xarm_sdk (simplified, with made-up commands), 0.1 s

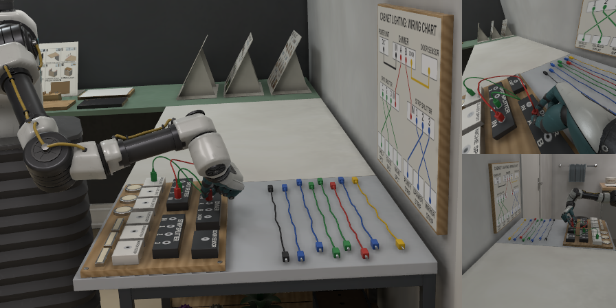R 431 -324 884, -29 60 -74, 90 44 0, 1, tips 16 35 124, 16 58 126, 7 45 64, -10 43 57, -21 41 52. Base. Camera 124 -1781 1363, 23 94 -25, 97 -26 -6
arm.set_servo_cartesian([430.9, -324.4, 883.9, 179.6, -42.0, 116.4])
arm.set_gripper_position(11)
arm.move_thumb(15.8, 35.2, 124.4)
arm.move_index(15.7, 57.9, 125.9)
arm.move_middle(6.8, 44.9, 63.8)
arm.move_ring(-10.3, 42.6, 56.9)
arm.move_little(-21.4, 41.2, 51.7)
base.move(0.0, 0.0, 0.0)

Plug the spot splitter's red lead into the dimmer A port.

arm.set_servo_cartesian([430.1, -324.5, 882.1, 179.9, -41.9, 116.3])
arm.set_gripper_position(0)
arm.move_thumb(16.8, 50.0, 119.4)
arm.move_index(18.7, 41.9, 120.9)
arm.move_middle(6.8, 44.8, 62.7)
arm.move_ring(-10.4, 43.0, 55.7)
arm.move_little(-21.4, 42.2, 50.7)
base.move(0.0, -0.2, 0.0)
